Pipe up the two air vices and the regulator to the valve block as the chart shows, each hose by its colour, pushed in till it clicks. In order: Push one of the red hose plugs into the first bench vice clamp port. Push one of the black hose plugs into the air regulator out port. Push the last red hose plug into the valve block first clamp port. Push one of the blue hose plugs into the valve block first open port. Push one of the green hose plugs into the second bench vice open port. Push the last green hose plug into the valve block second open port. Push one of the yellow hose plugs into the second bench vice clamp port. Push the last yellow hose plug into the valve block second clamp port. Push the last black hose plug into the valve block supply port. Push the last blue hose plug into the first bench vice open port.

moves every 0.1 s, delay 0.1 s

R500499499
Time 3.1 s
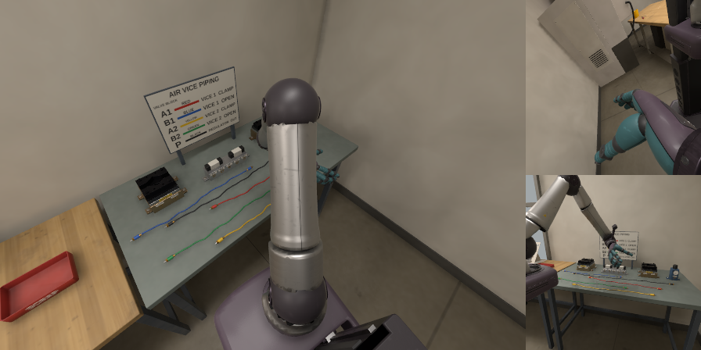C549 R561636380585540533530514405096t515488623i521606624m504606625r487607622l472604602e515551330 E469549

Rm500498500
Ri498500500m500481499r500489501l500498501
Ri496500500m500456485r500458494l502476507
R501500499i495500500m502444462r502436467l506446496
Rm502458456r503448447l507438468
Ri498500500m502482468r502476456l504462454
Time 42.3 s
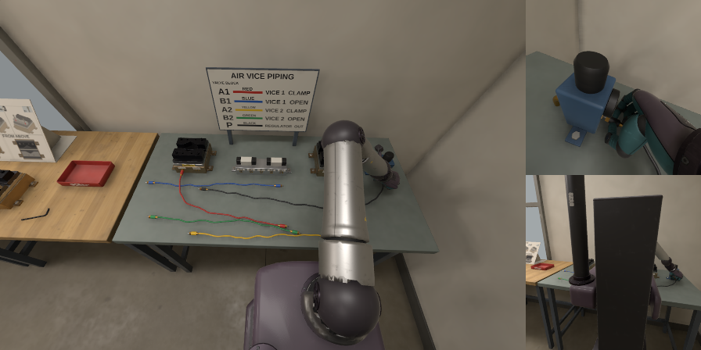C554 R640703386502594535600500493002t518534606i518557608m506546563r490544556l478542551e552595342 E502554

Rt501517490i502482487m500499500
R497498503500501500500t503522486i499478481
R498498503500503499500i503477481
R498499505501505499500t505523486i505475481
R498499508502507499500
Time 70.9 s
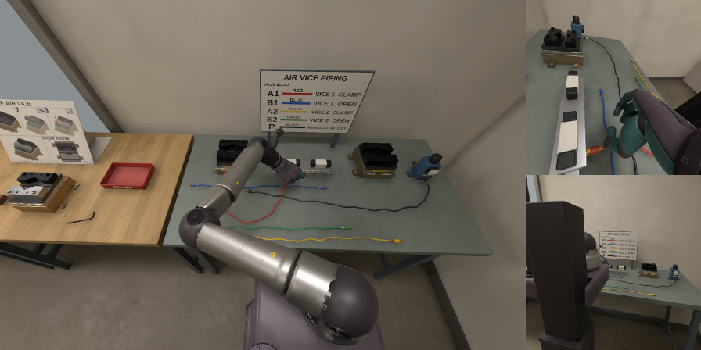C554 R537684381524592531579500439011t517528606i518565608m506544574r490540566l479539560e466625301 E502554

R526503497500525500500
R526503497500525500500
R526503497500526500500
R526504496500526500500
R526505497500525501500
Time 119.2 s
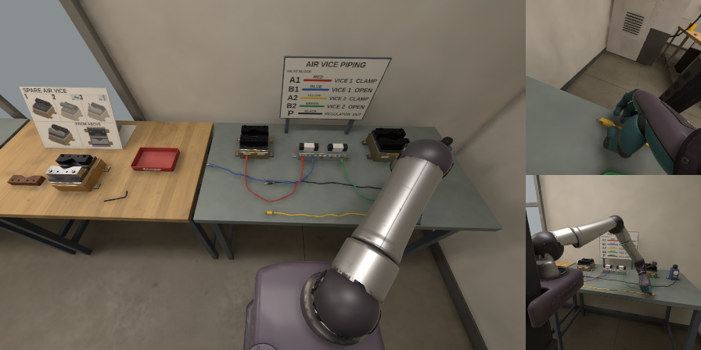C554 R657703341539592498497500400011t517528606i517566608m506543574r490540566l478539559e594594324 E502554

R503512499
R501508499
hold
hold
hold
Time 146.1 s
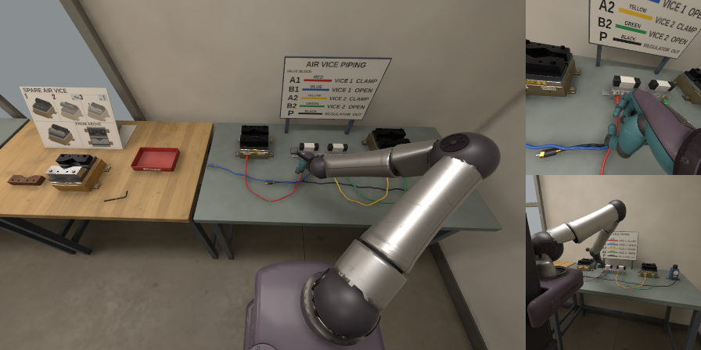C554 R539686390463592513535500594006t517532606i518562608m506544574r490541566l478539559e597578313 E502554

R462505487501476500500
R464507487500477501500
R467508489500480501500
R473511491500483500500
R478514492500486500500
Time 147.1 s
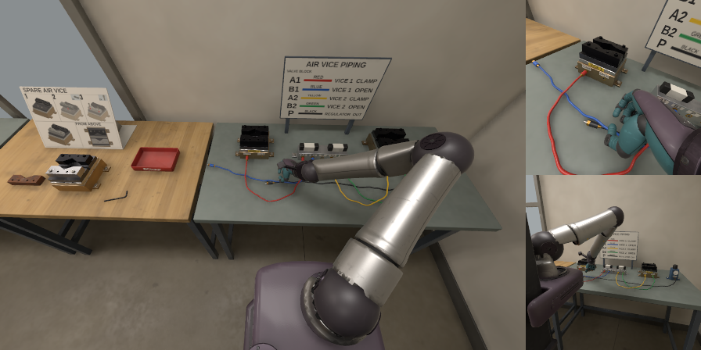C554 R521692384461592499496500600006t517532606i518562608m506544574r490541566l478539559e595583319 E502554

hold
R490503501500499500500t500496500i499504500
R480507502e493512512
R469512504500498500500e487518519
R464515505500498500500
R462518505500498500500
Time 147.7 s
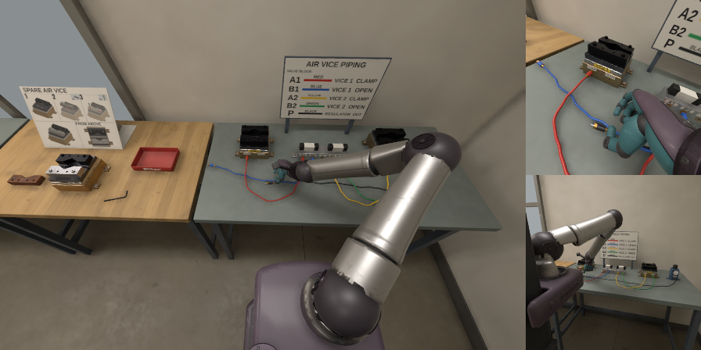C554 R513695386461592498495500600012t517528606i517566608m506544574r490541566l478539559e591588324 E502554

R463521504500498500500
R469522503501498500500
R476523502
R484520502
R490517501
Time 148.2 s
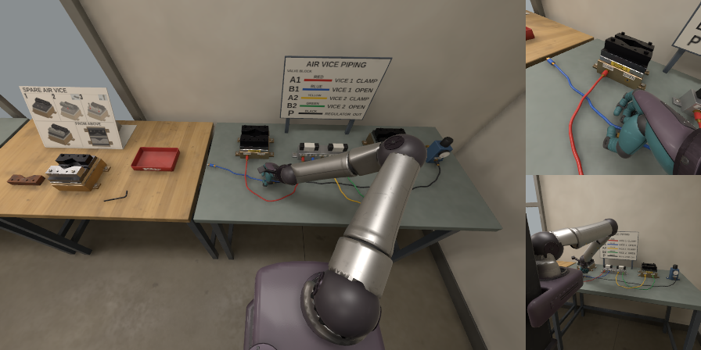C554 R502703387461592497492500600012t518528606i517566608m506544574r490541566l478539559e586596331 E502554

R495511505
R498507509
R499503513
R499501515
R499500517
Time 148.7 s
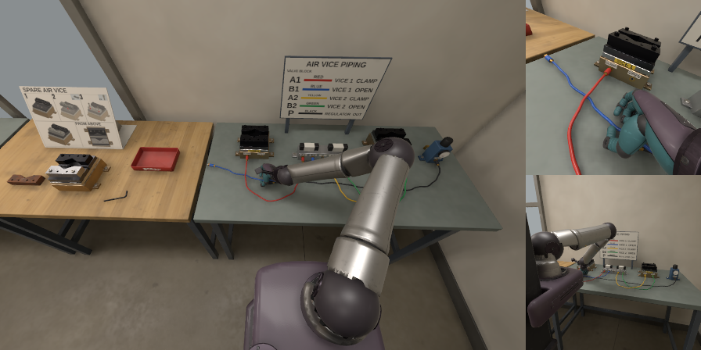C554 R500707391461592497492500600012t517528606i517566608m506544574r490541566l478539559e582601334 E502554

R499499517
R499499516
R499497515
R501491508
R504484501500500500500
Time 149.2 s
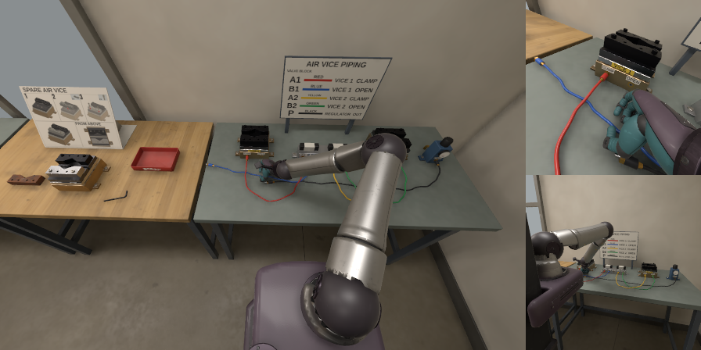C554 R499707397461592497492500600012t517528606i517566608m506544574r490541566l478539559e578600336 E502554

R512479493
R519475487e517476485
R528474482
R535475478
R538478477
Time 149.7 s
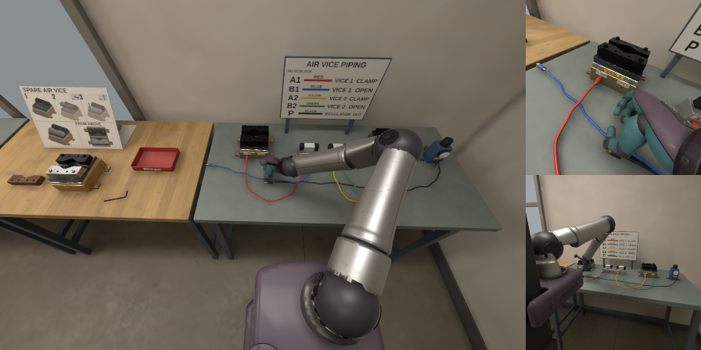C554 R506699394461592497492500600012t517528606i517566608m506544574r490541566l478539559e582592332 E502554

R537482477
R533486480
R527490483
R518494489
hold
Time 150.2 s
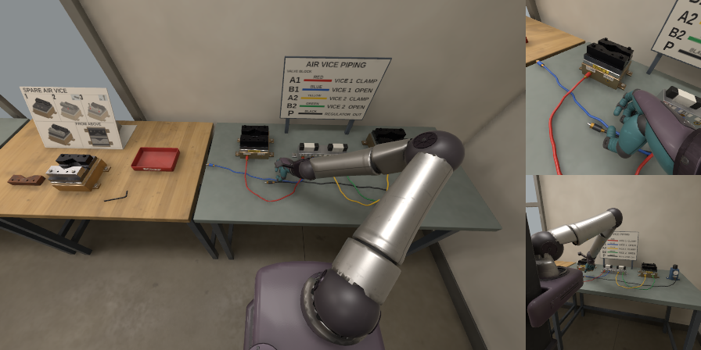C554 R520692386461592497492500600012t517528606i517566608m506544574r490541566l478539559e594584320 E502554

R504498497
hold
hold
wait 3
R493506499500501500500
R486514499
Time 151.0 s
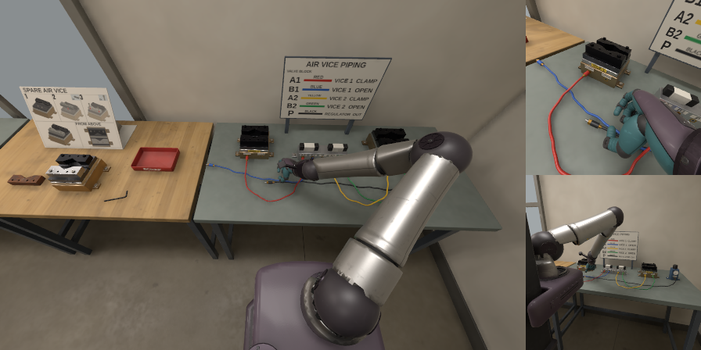C554 R521692385461592497492500600012t517528606i517566608m506544574r490541566l478539559e594584319 E502554

R480521499500502500500
R479524499500502500500
R481523499500503500500
R484522499e498531512
R488519499
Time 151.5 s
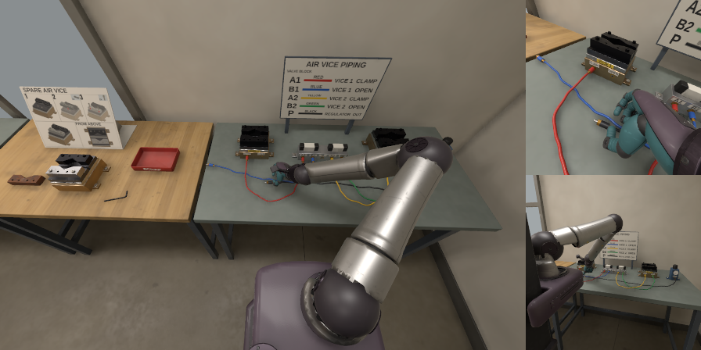C554 R513700385461592498495500600012t517528606i517566608m506544574r490541566l478539559e593595325 E502554

R492516499
R496510496501499500500
R498505494501497500500
R500501491500496500500
R501500490500495500500
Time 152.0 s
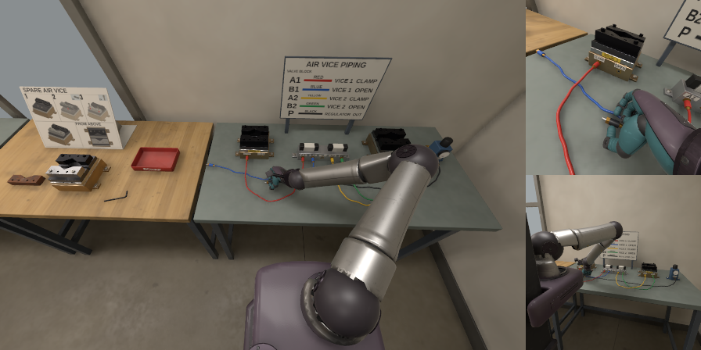C554 R511706384461592498494500600012t517528606i517566608m506544574r490541566l478539559e593600326 E502554

R501502492
R501504494
R500506497
R500506499
R500505500
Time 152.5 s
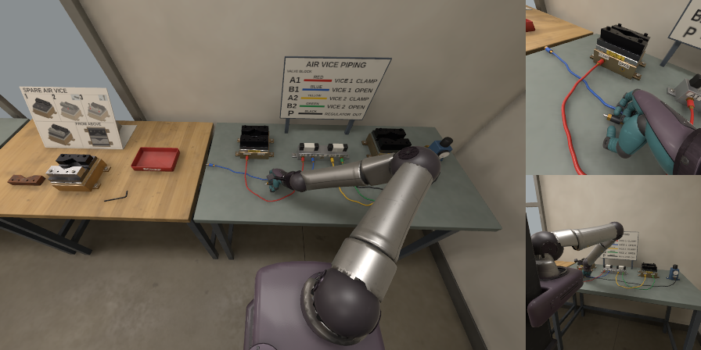C554 R511707382461592496490500599012t517528606i517566608m506544574r490541566l478539559e594602326 E502554

hold
hold
hold
Rt500505500i500496500
hold
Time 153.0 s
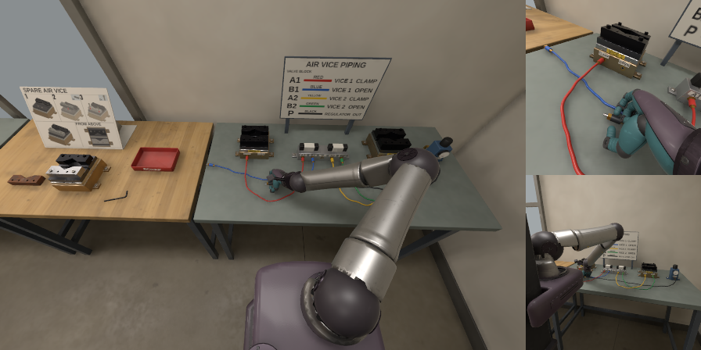C554 R511708382461592497490499599011t517529606i517565607m506544574r490541566l478539559e595603326 E502554

Ri500496500
Ri501495500
Rt500501500
Rt500497500i501495500
Rt500496500i500495500
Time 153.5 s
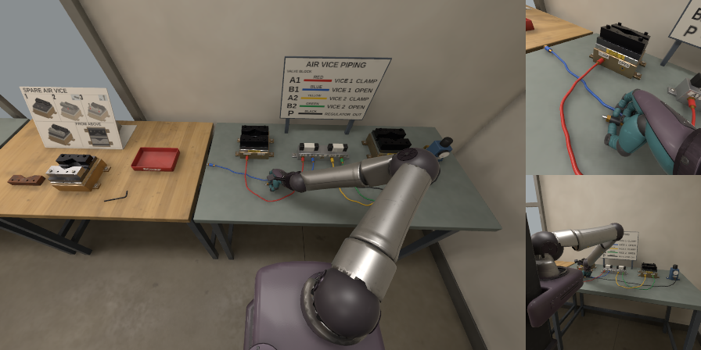C554 R511708383461592497490499600004t518533606i518561608m506544574r490541566l478539559e595602326 E502554

hold
Ri500495500
Ri500495500
Ri501495500
Rt500503499i500498499
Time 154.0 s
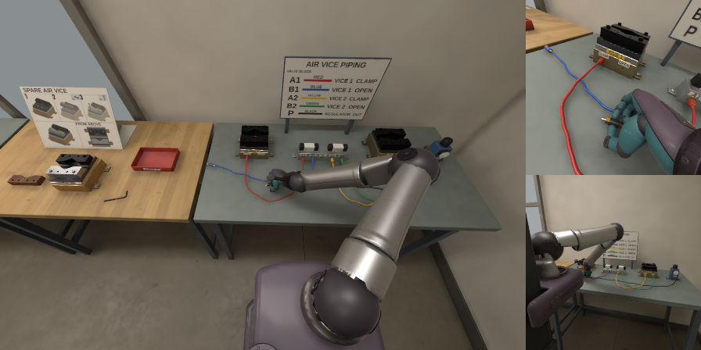C554 R511708383461592497490499599006t517529606i518556608m506544574r490541566l478539559e595602326 E502554

Rt501510496i502492495m500500498r500500498l501500498
Rt502516493i503488492m500500497r500500497
R500497498500501500500t502516493i503486492m500500497l501500497
R502490497500503500500i503486492m500500497r500500497
R505482497500506500500i503485491m500500497r500500497l501501498
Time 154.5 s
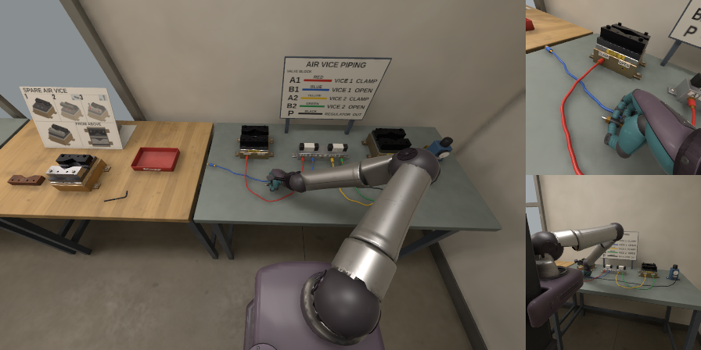C554 R511707382461592497491500600001t518534606i519556608m506544571r490541562l479539557e595602326 E502554

R510475497500510500500t501515492i503484491m500500497l501501498
R516471498500514500500i503484490m500500497r500501497l500500498
R521471498500518500500m500500497l500500498e508478486
R526472499500522500500e510480485
R530475499500524500500m500500497r500501497l500501498e510483485
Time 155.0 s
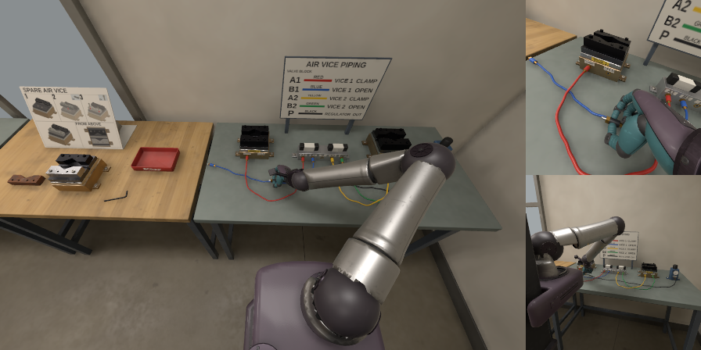C554 R517696382461592505511500599001t518534607i519556609m507544566r490541559l479540554e597593321 E502554

R533477500500525500500e508484486
R534480501500526500500e507485487
R534482502499526500500m500501498r500501499l500501499e505487489
R534484503499526500500
R535486504500526500500
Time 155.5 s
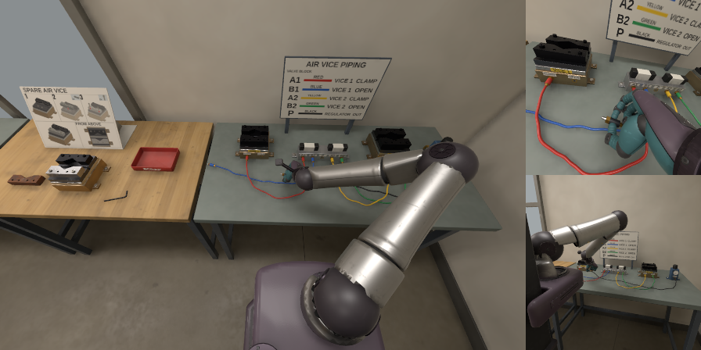C554 R530688383465592517545500590002t518534606i519556609m507545563r490543556l478542551e600587316 E502554

R536488505500526500500
R537490507500526500500
R537491508500526499500
R538494510500526499500e500499500
R538496512500526499500e500503502
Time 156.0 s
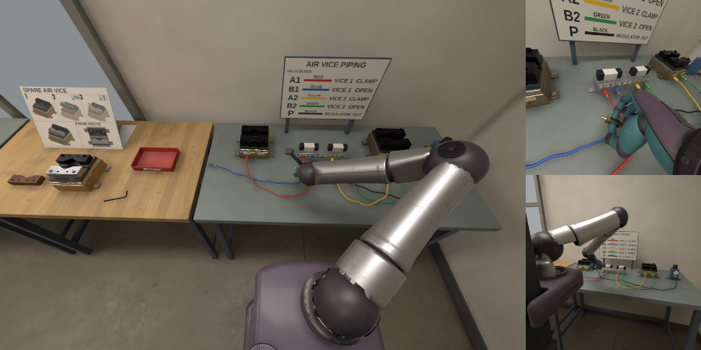C554 R545685387473592529573500568002t518534606i519556609m507545562r490543556l478542551e600585314 E502554

R540499514500526500500
R541501515500526500500
R541505517500526500500
R540508518500526500500
R538513519500526500500
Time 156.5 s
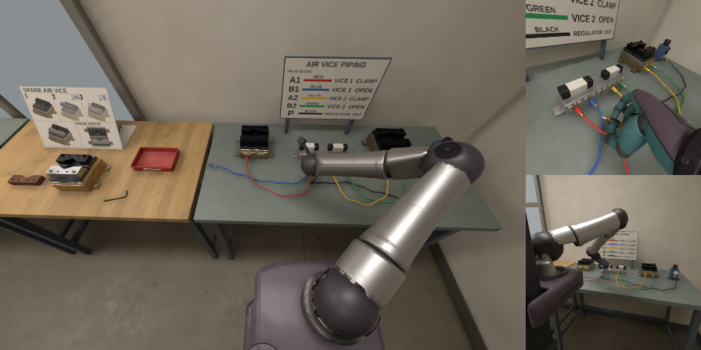C554 R562686394485592536593501538002t518534606i519556609m507545562r490543556l478542551e600587316 E502554

R536517519500526499500e494524516
R531523518500525499500
R525528517500522499500
R519532514500519500500
R512532511500515500500
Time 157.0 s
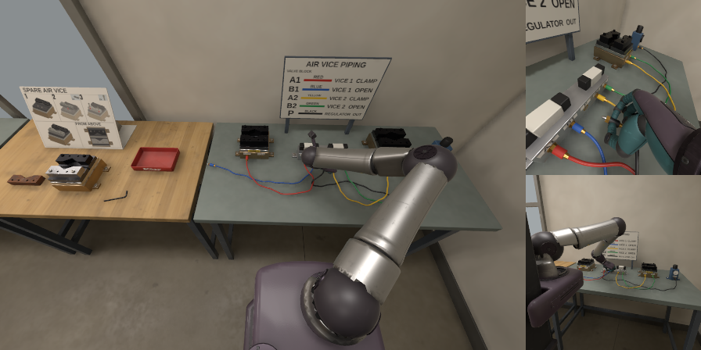C554 R574695401497592539600500506002t519534606i519556609m507545562r490543556l478542551e597598323 E502554

R506527507500510500500
R503516503
hold
hold
hold
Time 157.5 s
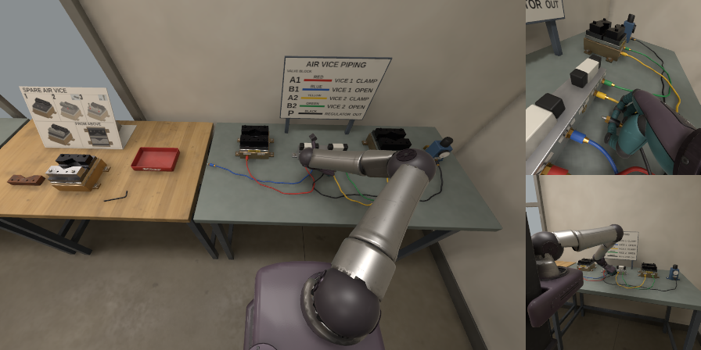C554 R576702403501592539600500497002t518534606i519556609m507545562r490543556l478542551e594604327 E502554

R500500499
hold
hold
R501500499
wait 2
R502500507497501500500
R503500514495501500500
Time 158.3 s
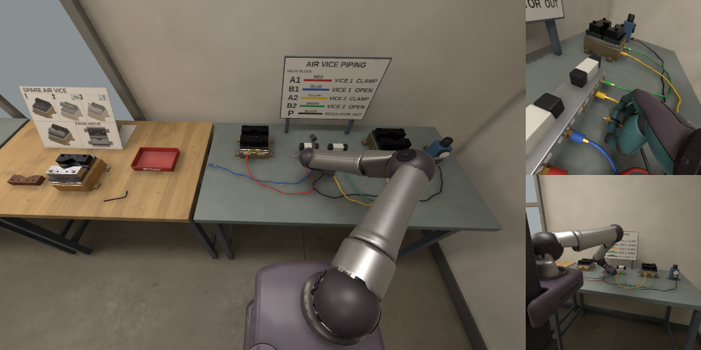C554 R577702404501592539600500496002t518534606i519556608m507545562r490543556l478542551e594604327 E502554

R502500520
R501500522497500500500
R501499519
R501499516
R500499512500501500500
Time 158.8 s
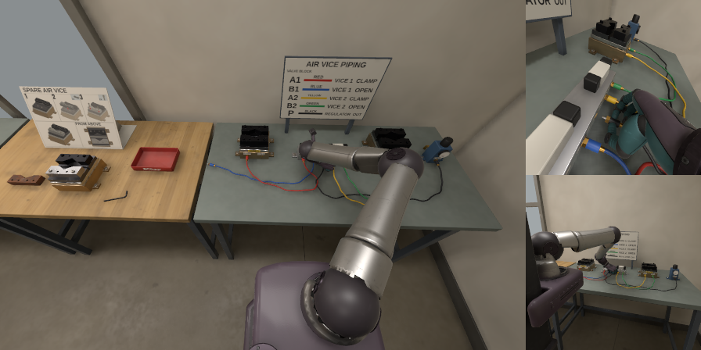C554 R577703411501594534600500496002t518534606i519556609m507545562r490543556l478542551e590607330 E502554

R500499510500502500500
hold
R500499503501502500500
R500499502501501500500
hold
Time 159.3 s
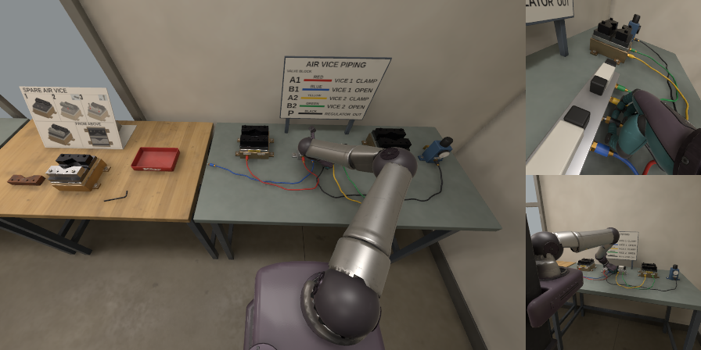C554 R577703414502594534600500493002t518534606i519556609m507545562r490543556l478542551e588608332 E502554

hold
hold
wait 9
R500499502500501500500t503518490i504481487
R500499504t503524484i505476481e498506502
R499499507501503500500t504525483i506476480
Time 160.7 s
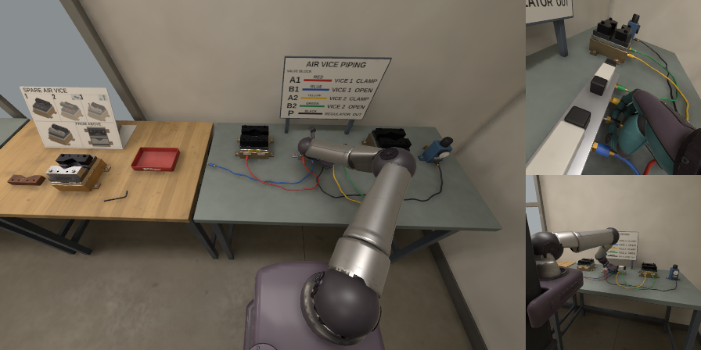C554 R577703414502594534600500492002t517534606i518556609m507545562r490543556l478542551e587609332 E502554

R499499509502505500500i506475480
R498499510504508499500t504525483
R498499511506510499500
R500500511507504499500
R501500510506496500500
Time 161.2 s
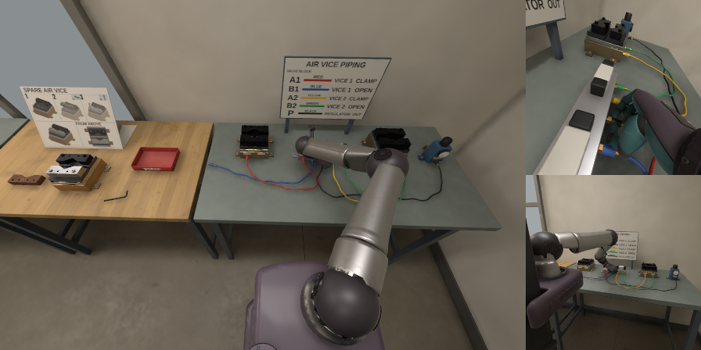C554 R577703417507592538599500483001t515535606i518557609m507545562r490543556l478542551e585611335 E502554

R502499508500489500500
R503497509493488501500
R502496509489495501500
R500496509489504501500
R498497508495509500500
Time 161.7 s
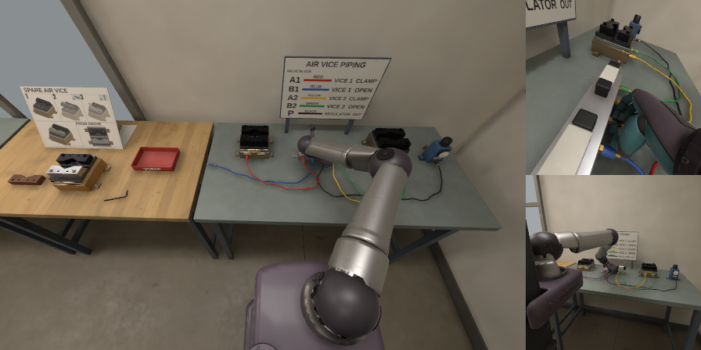C554 R577702417503595532600500491001t514535606i518557609m507545562r490543556l478542551e585610335 E502554

R498499507502510500500
R499499504505504499500
R500499502504498500500
R500500499502494500500
R501500497501494500500
